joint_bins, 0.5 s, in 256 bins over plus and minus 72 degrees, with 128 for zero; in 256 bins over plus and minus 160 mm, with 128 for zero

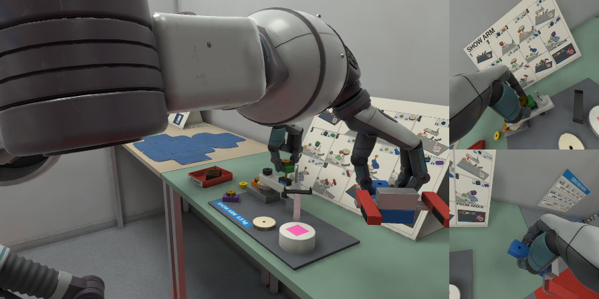R joints -21 115 59 110 67 -71 72, 774 -406 195, 0 0 -100, 91 -41 0, 29, tips 20 33 153, 29 83 154, 5 83 154. L joints 150 18 -113 110 69 -80 111, 734 -66 143, 3 0 -100, -96 -29 -3, 11, tips 22 -36 153, 23 -79 155, 9 -56 79. Torso joints 285. Base. Camera 332 -915 458, 25 93 -28, 96 -26 -2

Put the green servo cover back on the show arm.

128 128 128 128 128 128 128 31 128 128 128 128 128 128 128 128 128 128 127 128 127 128 127 128 0 128 127 128 128 129 128 128 128 128 128 128 128 128
